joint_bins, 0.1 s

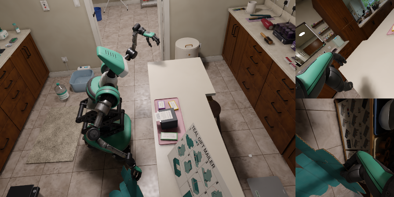R joints -28 56 22 88 49 -37 -40, 280 -637 383, -30 -58 -76, 77 32 -55, 0, tips 16 38 124, 21 50 125, 4 50 124, -12 49 121, -28 49 109. L joints 109 51 -15 103 81 -98 11, 561 254 1082, 36 -21 -91, -79 45 -42, 63, tips 14 -8 124, 24 -86 125, 6 -85 125, -10 -40 66, -21 -39 60. Torso joints 34. Base. Camera 484 -1425 2007, -2 73 -68, 99 -6 -8

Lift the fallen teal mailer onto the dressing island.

130 128 125 126 128 128 128 0 128 128 128 128 128 128 128 128 128 128 129 128 128 128 128 123 129 129 130 128 130 128 168 128 128 128 128 128 128 128 128 128 128 128 128 128 128 128 131 128 128 128
